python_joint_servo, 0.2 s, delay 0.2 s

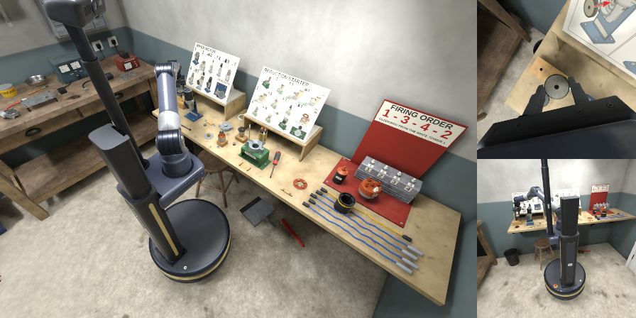R joints -48 65 38 0 57 0, 536 536 961, 23 25 -94, 75 -66 1, 48. Torso joints 536. Base. Camera -321 -719 1771, 53 44 -73, 63 -77 0
arm.servo_j([-0.845, 1.130, 0.658, -0.005, 1.003, -0.003])
arm.gripper.move(0.048)
torso.move(0.536)
base.move(0.000, 0.000, 0.000)

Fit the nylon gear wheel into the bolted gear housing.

arm.servo_j([-0.929, 0.970, 0.782, -0.228, 1.084, 0.008])
arm.gripper.move(0.039)
